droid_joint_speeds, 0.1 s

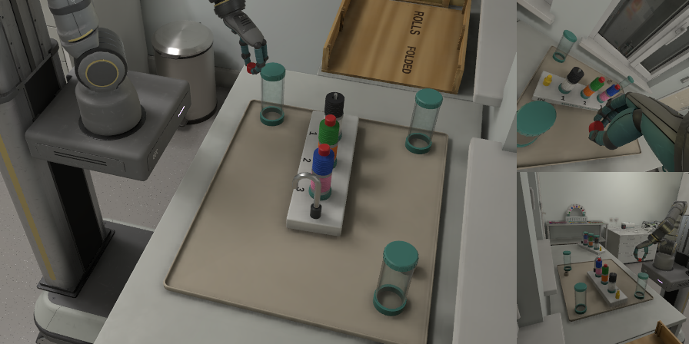R joints -31 -18 3 131 -39 58 86, 359 95 208, -1 1 -100, 83 -56 -1, 14, tips 13 26 104, 21 51 105, 5 52 106. Torso joints 475. Base. Camera 680 -951 969, -20 68 -70, 96 28 0

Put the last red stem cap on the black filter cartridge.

[0.04, 0.65, -0.32, -0.68, 0.23, -0.44, -0.91, 1.00, 0.000, 0.000, 0.000, 0.000, 0.000, 0.000, 0.000, 0.000, 0.000, 0.000, 0.000, 0.000, 0.00]
